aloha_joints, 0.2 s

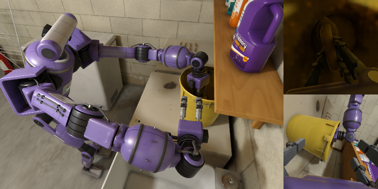R joints 125 51 -126 37 33 87 161, 768 -79 1128, -4 97 -22, -9 22 97, 128. L joints 105 43 -45 46 67 -94 -104, 809 181 966, 14 -5 -99, 80 -58 14, 24. Torso joints 398. Camera 725 -554 1668, -24 68 -70, 96 29 -4
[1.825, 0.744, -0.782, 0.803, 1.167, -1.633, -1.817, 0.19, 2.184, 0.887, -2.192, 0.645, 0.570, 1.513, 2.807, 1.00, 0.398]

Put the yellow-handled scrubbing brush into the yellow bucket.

[1.819, 0.721, -0.803, 0.773, 1.148, -1.626, -1.840, 0.00, 2.183, 0.887, -2.191, 0.645, 0.571, 1.514, 2.807, 1.00, 0.398]
